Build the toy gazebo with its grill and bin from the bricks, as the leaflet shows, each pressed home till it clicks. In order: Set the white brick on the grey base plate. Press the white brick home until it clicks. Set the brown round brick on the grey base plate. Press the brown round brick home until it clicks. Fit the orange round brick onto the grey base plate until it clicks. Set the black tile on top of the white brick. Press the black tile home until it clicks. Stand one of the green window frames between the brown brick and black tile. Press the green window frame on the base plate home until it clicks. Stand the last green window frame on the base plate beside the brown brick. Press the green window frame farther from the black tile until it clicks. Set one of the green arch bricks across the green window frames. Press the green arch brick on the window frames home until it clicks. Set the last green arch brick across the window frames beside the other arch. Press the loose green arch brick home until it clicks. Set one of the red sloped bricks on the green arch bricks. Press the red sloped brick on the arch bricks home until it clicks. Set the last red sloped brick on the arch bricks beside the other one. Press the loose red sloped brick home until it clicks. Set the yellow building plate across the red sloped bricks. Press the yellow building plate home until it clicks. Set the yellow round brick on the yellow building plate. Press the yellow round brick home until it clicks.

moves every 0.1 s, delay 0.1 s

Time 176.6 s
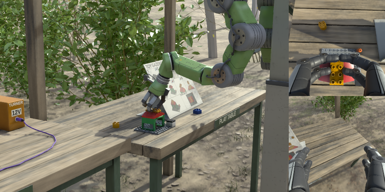C512 R651573879456558569584499554126t518426647i518574647m482574647r482426647e647569774 L504622748463590523553500585003t518513627i518494625m482479630r482521630e578570675

Lt500514504i500480505m500491501r500509501
L499499499m500491501r500509501
Lt500503501m500496501r500504501
Lm500499500r500501500
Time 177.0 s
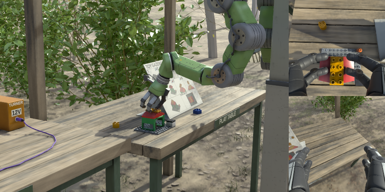C512 R651573879456558569584499554126t518426647i518574647m482574647r482426647e647569774 L504622747463590523553500585041t518529631i518472631m482471631r482529631e578570675

L500495499t500500499
L500490499
L500484499
L501481499
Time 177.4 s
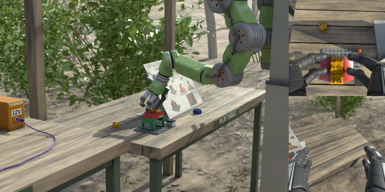C512 R651573879456558569584499554126t518426647i518574647m482574647r482426647e647569774 L504619747463590523553500585042t518529630i518471631m482470631r482530631e578569675

L500480499
L500483499
L500490499
hold
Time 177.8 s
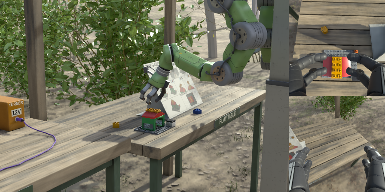C512 R651573879456558569584499554126t518426647i518574647m482574647r482426647e647569774 L504612747463590523553500585042t518529630i518471631m482470631r482530631e577568676

hold
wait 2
L500511499
L500522499t500497500i500503500m500503500r500497500
L500526499500499500500t500491500i500509500m500509500r500492500
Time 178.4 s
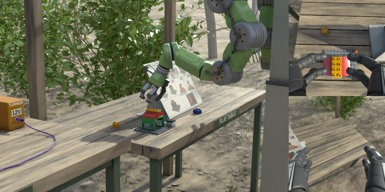C512 R651573879456558569584499554126t518426647i518574647m482574647r482426647e647569774 L504614747463590523553500585042t518529630i518471631m482470631r482530631e577569676

L500521499t500488500i500512500m500512500r500488500
L500513499i500511500m500512500r500488500
Lt500494500i500505500m500505500r500495500
Lt500507500i500502499m500503499r500497499
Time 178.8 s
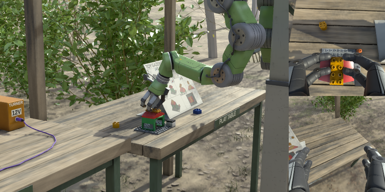C512 R651573879456558569584499554126t518426647i518574647m482574647r482426647e647569774 L504621748463590522552500585018t518517630i518483631m482479631r482521631e578570676

Lt500506499i500503498m500506497r500494497
Li500503498
hold
L501504498i500501499
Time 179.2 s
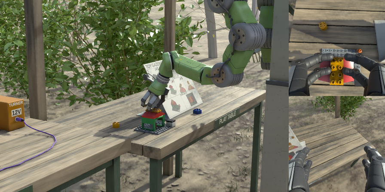C512 R651573879456558569584499554126t518426647i518574647m482574647r482426647e647569774 L504621748463590522552500585021t518522630i518486629m482479631r482521630e578570676

L501509497
L502513497
L502515496
L502517496t500499499i500501499m500508498r500493498
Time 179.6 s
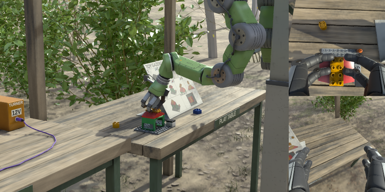C512 R652573879456558569584499554126t518426647i518574647m482574647r482426647e647569774 L504623748462590523552500585020t518522629i518486628m482478629r482521629e578570675

L503521495i500502499m500509498r500492498
L504524494t500498499m500510499r500491499
L505528493i500503499r500490500
L505529492t500498500m500512500r500490500
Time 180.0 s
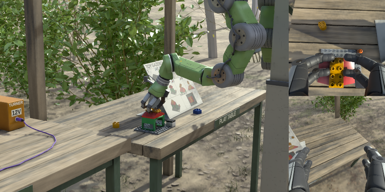C512 R652573879456557569584499554126t518426647i518574647m482574647r482426647e647569773 L504623748462590523553500585017t518521628i518488628m482478626r482521626e578570676

Lt500497499i500504498m500514500r500488500
L505520493t500496499i500504498m500515500r500487500
L503508495499500499500i500504499m500516500r500486500e503504496
L502501497i500503499m500516499r500485499e503503497
